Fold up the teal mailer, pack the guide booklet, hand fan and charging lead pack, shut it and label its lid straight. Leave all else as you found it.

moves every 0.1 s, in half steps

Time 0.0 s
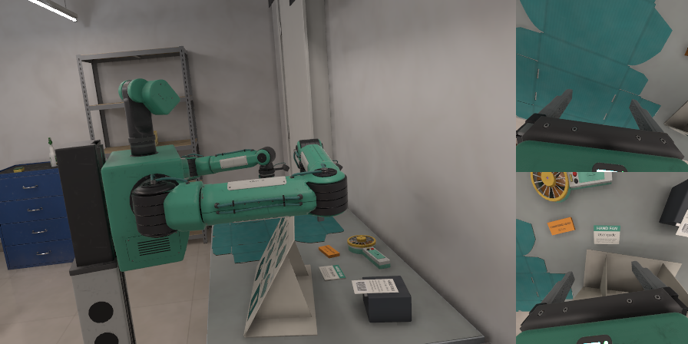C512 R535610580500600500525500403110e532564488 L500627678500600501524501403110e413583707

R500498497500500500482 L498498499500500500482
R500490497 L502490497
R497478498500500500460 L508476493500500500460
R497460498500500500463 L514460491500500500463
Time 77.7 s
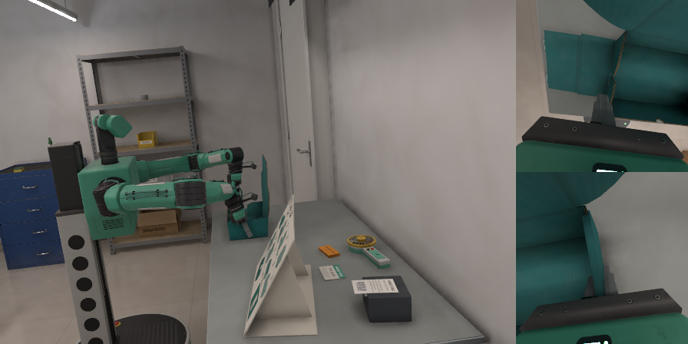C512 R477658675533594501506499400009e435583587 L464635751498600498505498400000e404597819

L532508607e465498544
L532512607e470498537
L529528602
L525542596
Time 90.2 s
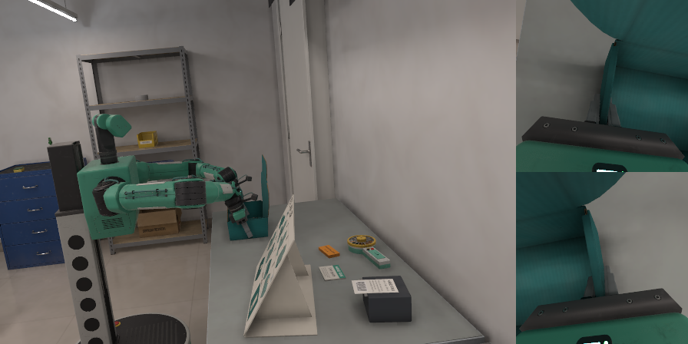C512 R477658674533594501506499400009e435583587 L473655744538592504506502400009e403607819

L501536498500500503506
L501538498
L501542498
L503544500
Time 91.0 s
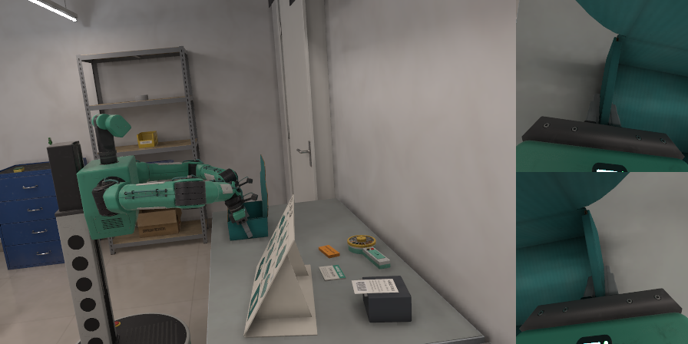C512 R477658674533594501506499400009e435583588 L473657744535593504506502400009e403608818

L506542499
L506542499
hold
L504504501500500500500
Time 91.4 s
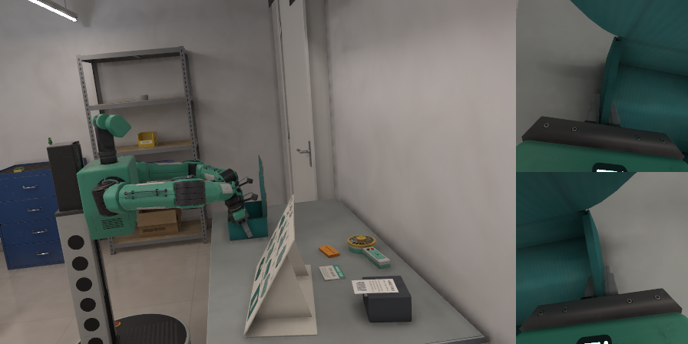C512 R477658674533594501506499400009e435583588 L473657744535594504506502400009e403608818

hold
L506504499
hold
L501500498500500500500
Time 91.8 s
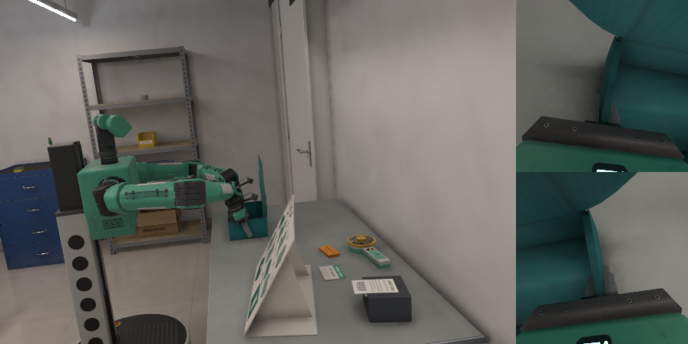C512 R477658674533594501506499400009e435583587 L472657744534594504506502400009e403608818

hold
hold
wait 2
R505546494498500489521 L501502498500500500521
hold
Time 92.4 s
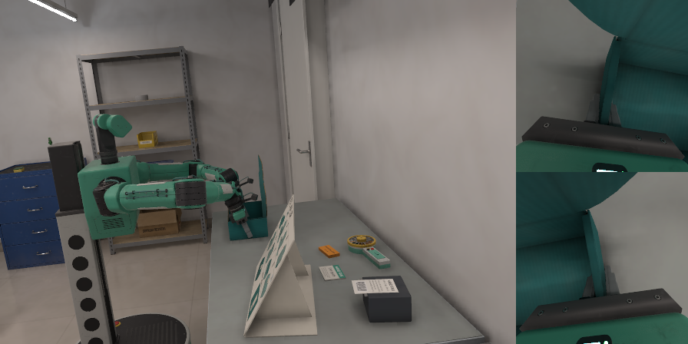C512 R477658675533594501506499400024e435583587 L472657744533594503506501400021e403608818

hold
hold
R502534494 L500502500502498494500
R499514494 L497500500502498491500
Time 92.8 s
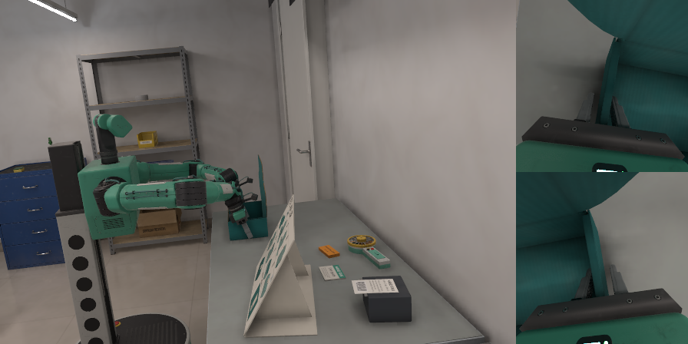C512 R477658675533594501506499400030e435583587 L473657744535594504506502400030e403608819

R492482494 L490476500
R482440494 L478434499
R475402496e484454485 L472396501
R473388500e484448491 L468388503501502498500
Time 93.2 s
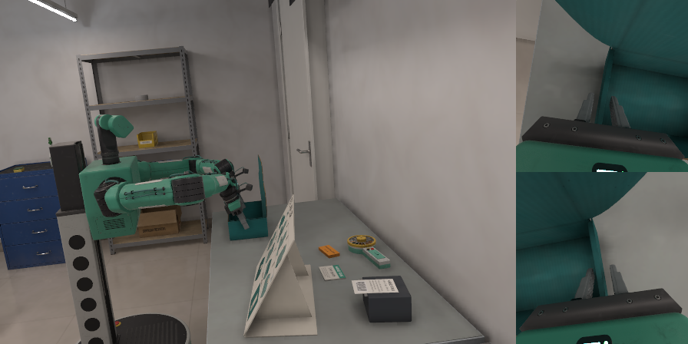C512 R473644673537593501506498400030e433578584 L469641744537593504507502400030e402602821

R478404499e486456495 L472408524503506502507
R486430499e489466494 L477436558502512507500
R490456500 L478462589502518511511
L478480606502522514500
